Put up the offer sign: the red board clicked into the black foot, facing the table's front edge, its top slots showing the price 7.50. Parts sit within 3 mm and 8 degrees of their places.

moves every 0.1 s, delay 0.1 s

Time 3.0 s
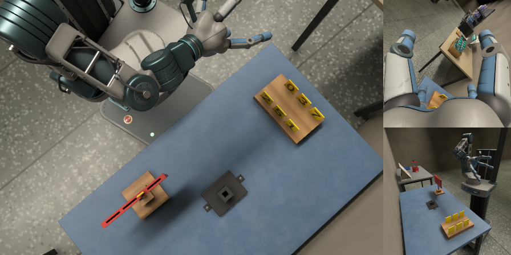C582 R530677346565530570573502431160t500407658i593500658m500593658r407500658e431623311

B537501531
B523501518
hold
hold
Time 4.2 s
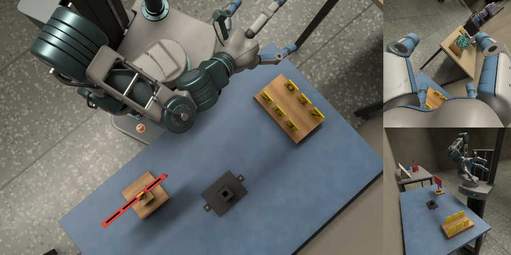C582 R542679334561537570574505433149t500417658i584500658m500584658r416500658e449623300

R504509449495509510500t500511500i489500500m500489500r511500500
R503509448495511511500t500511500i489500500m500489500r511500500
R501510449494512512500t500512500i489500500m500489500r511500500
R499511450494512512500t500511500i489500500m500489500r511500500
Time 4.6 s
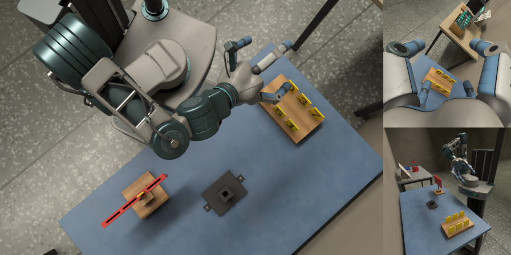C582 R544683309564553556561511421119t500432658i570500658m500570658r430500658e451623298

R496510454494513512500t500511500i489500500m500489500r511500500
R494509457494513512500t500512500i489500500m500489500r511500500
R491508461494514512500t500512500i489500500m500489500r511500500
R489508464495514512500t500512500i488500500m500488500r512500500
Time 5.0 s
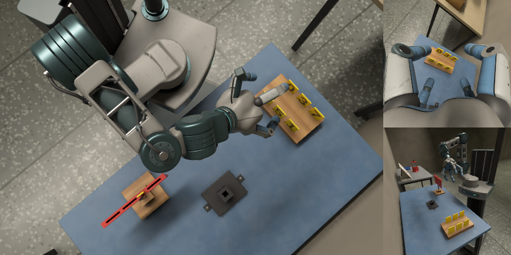C582 R542687292563566542545513412094t500445658i559500658m500559658r441500658e450623297

R487506467495514512500t500512500i488500500m500488500r512500500
R486504470495514511500t500512500i488500500m500488500r512500500
R484502472495515511500t500506500i487500500m500487500r513500500
R481500474495515511500t500506500i493500500m500493500r507500500
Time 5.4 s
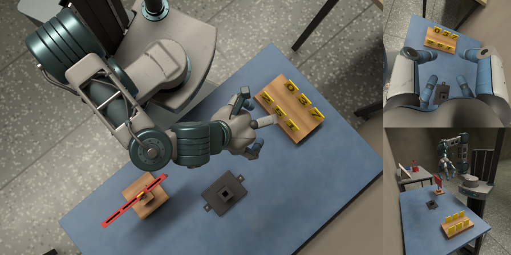C582 R536690277557578524523512404065t500460658i545500658m500545658r455500658e448623300

R480498477495515510500i494500500m500494500r506500500
R479497478495515510500t500504499i494500498m500494498r506500498
R477496480495516510500t500510497i484500495m500484495r516500495
R476494480495516510500t500499500i498500500m500498500r502500500
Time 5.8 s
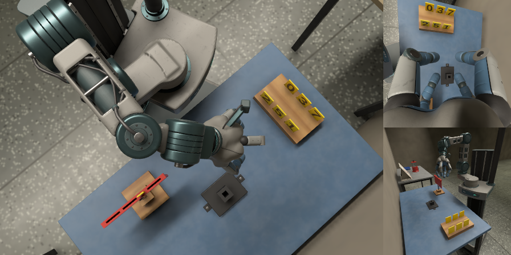C582 R526689265547588504496506400047t500467657i533500656m500533656r467500656e442624306

R475492482495516509500t500497501
R475491483495515509500i506500502m500506502r494500502e490500512
R473490483495516508500e490499510
R472489485495516508500e489501508
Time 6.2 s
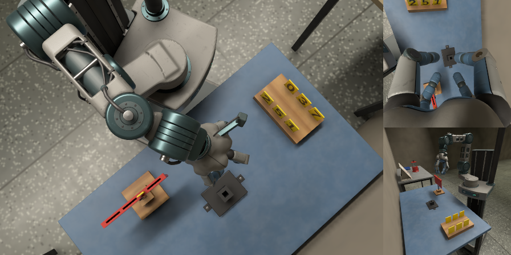C582 R516686258536593490475499403051t500465657i534500657m500534657r466500657e439624310

R473489483495516508500
R472489484495516508500
R471488486495517507500
R471488486495517507500
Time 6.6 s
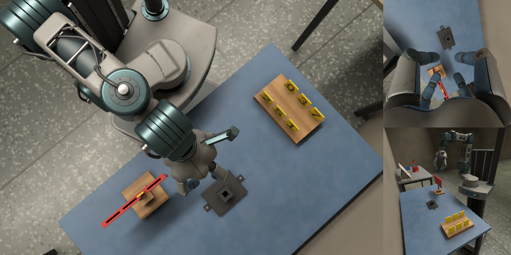C582 R502681250521595475451488414052t500465658i535500657m500535657r465500657e434625312

R472489486494517507500
R472490486494517507500
R472492487494517507500
R472494487494517507500
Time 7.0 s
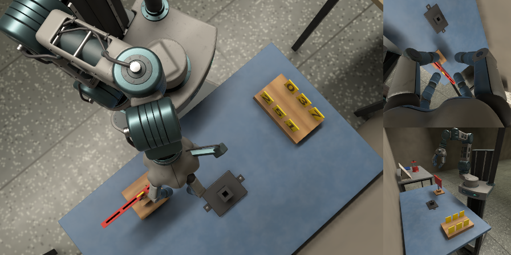C582 R491676244507594466434479428052t500465658i535500657m500535657r465500657e435624311

R473496487494517507500
R474498488494517506500
R475501488494517506500
R476504488493517506500
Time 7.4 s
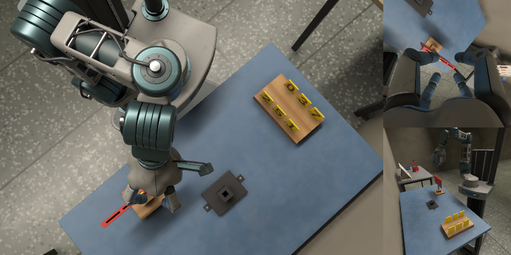C582 R477675238489590458419467451052t500465658i535500657m500535657r465500657e442623309

R478508489493517505500e511501499
R479511490493517505500e510501500
R481516491493517504500e509501499
R483522491493516504500
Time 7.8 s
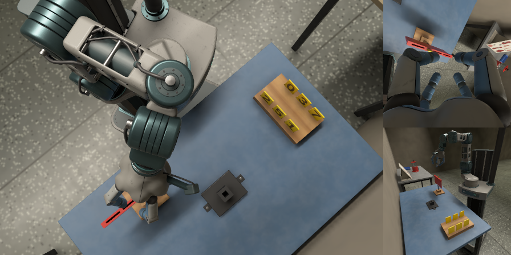C582 R469678234474585455413459474052t500465658i535500657m500535657r465500657e445623309

R485528493493516504500
R487533495493516503500e508500490
R490541496492516503500e510500485
R492546496492515503500e516502483
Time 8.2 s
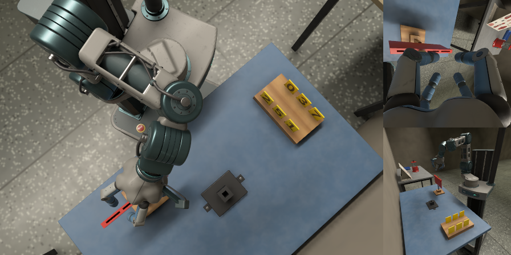C582 R462694231456578455412453504052t500465658i535500657m500535657r465500657e450624304

R495545499493514502500
R497539500495511501500
R499524500497506500500
hold
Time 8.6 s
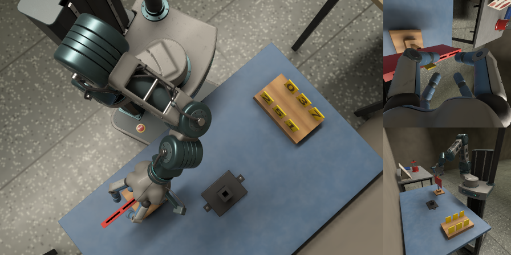C582 R460709231447573457415451521052t500465658i535500657m500535657r465500657e458626299

R500500501
hold
R500501500
R499509498
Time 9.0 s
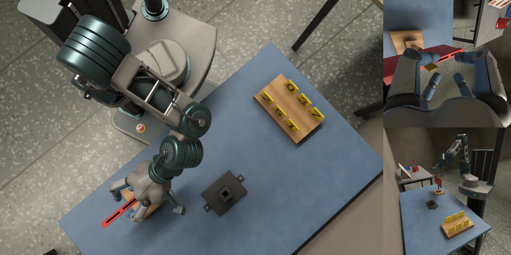C582 R460710231447573457415452522052t500465658i535500657m500535657r465500657e459626299

R498518497501500500500
R499524497
R500525499
R500521501
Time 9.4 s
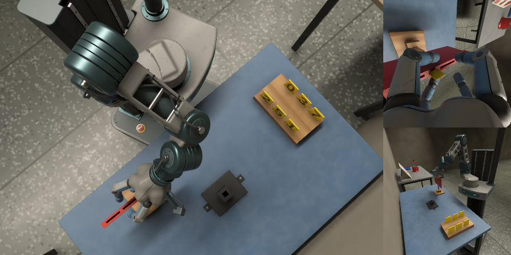C582 R459718230447573457415451522052t500465658i535500657m500535657r465500657e462628296

R500516501500499499500
R500510500
R500505500
R500502500
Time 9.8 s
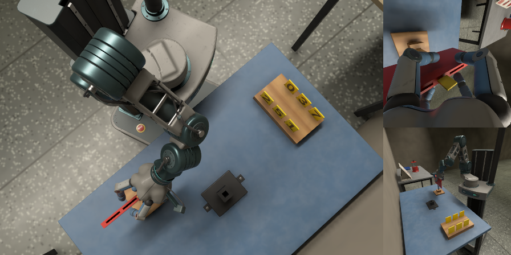C582 R459724230448573457415452521052t500465658i535500657m500535657r465500657e465629294

R500501500
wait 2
Rt500506500i495500500m500494500r505500500
Rt500512500i488500500m500488500r512500500
Rt500512500m500488500
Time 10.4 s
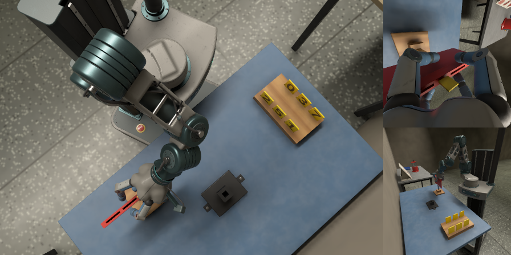C582 R459725230448574457415452521046t500468658i533500657m500533657r467500657e465629294

Rt500512500i488500500m500488500r512500500
Rt500503500i494500500m500494500r506500500
Rt500506496i489500495m500490495r510500495
Rt500514491i476500486m500477486r522500487
